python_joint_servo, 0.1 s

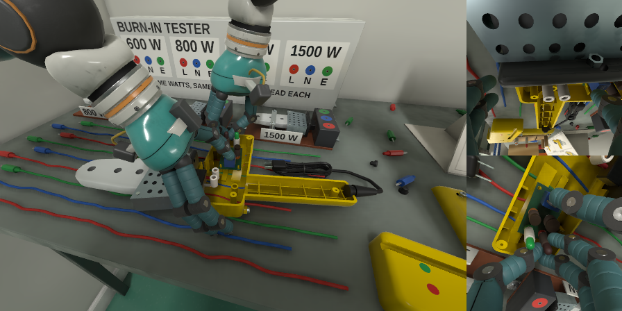R joints 97 17 -93 68 -79 60 120, 478 102 51, 0 20 -98, -60 78 16, 0, tips 0 -9 145, 12 12 147, -12 0 143. L joints 55 61 -67 127 -119 52 84, 359 76 42, 17 -50 -85, 98 14 12, 109, tips 0 64 146, 12 -62 147, -12 -63 147. Torso joints 481. Base. Head 14 40. Camera 190 20 246, 75 18 -64, 23 -97 0
right.servo_j([1.692, 0.302, -1.625, 1.182, -1.375, 1.049, 2.092])
right.gripper.move(0.000)
right.move_thumb(0.000, -0.009, 0.145)
right.move_index(0.012, 0.012, 0.147)
right.move_middle(-0.012, 0.000, 0.143)
left.servo_j([0.965, 1.065, -1.164, 2.212, -2.071, 0.907, 1.469])
left.gripper.move(0.109)
left.move_thumb(0.000, 0.064, 0.146)
left.move_index(0.012, -0.062, 0.147)
left.move_middle(-0.012, -0.063, 0.147)
torso.move(0.481)
base.move(0.000, 0.000, 0.000)
head.move(0.237, 0.697)

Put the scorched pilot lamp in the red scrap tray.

right.servo_j([1.704, 0.301, -1.618, 1.178, -1.370, 1.058, 2.091])
right.move_thumb(0.000, 0.006, 0.137)
right.move_index(0.012, -0.004, 0.141)
right.move_middle(-0.012, -0.005, 0.141)
left.servo_j([0.973, 1.052, -1.182, 2.161, -1.986, 0.909, 1.433])
left.gripper.move(0.094)
left.move_thumb(0.000, 0.054, 0.148)
left.move_index(0.012, -0.063, 0.147)
